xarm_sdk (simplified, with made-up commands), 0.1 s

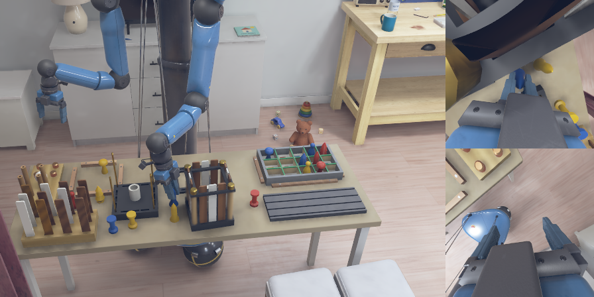R 312 -410 161, 8 -7 -99, 0 -100 7, 94. L 525 217 70, 4 24 -97, 98 -17 0, 20. Base. Camera 1713 734 1226, -78 -21 -59, -28 96 1
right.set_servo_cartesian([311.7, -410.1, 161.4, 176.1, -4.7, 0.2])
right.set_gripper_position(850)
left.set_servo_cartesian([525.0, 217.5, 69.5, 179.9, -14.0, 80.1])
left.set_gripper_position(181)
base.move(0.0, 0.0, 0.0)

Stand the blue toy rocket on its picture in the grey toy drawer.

right.set_servo_cartesian([311.4, -409.9, 161.6, 176.2, -4.7, 0.2])
left.set_servo_cartesian([525.1, 217.5, 114.3, 179.9, -14.0, 80.1])
left.set_gripper_position(0)
base.move(0.0, 0.1, 0.0)
